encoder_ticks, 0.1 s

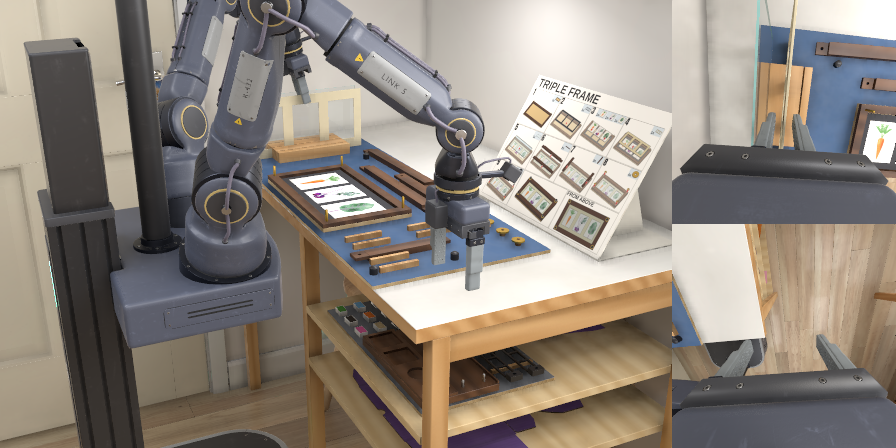R joints 18 10 -18 106 -16 53 -27, 341 -448 121, 0 0 -100, 0 -100 0, 92. L joints 33 32 -13 61 2 64 -45, 487 592 160, 24 0 -97, 1 -100 0, 24. Torso joints 474. Camera -257 -1450 653, 35 86 -37, 92 -38 -3
2255,2166,1838,3254,1865,2654,1736,92,2424,2407,1902,2745,2074,2773,1532,24,474

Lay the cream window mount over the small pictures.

2255,2166,1838,3254,1865,2653,1736,92,2424,2406,1902,2746,2074,2772,1532,0,474
